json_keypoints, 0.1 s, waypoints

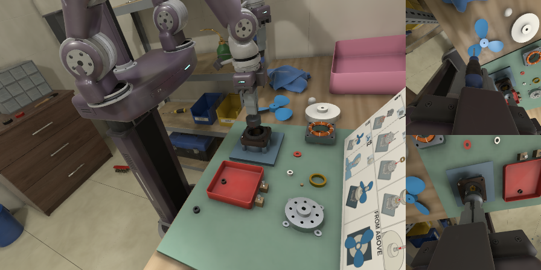R 397 -22 164, 0 1 -100, -1 -100 -1, 8. L 352 243 257, 0 -1 -100, 77 -63 0, 29. Base. Camera 584 -545 497, -49 66 -57, 87 43 -24
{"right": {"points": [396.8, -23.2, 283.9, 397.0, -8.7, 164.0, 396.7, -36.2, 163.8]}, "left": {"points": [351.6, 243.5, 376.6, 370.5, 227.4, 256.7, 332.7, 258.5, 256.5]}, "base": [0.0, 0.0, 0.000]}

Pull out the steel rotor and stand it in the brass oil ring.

{"right": {"points": [412.1, -30.7, 294.8, 412.7, -19.7, 174.9, 412.3, -39.7, 174.8]}, "left": {"points": [353.3, 243.1, 376.6, 360.4, 236.2, 256.5, 344.6, 249.3, 256.6]}, "base": [0.0, 0.5, 0.000]}
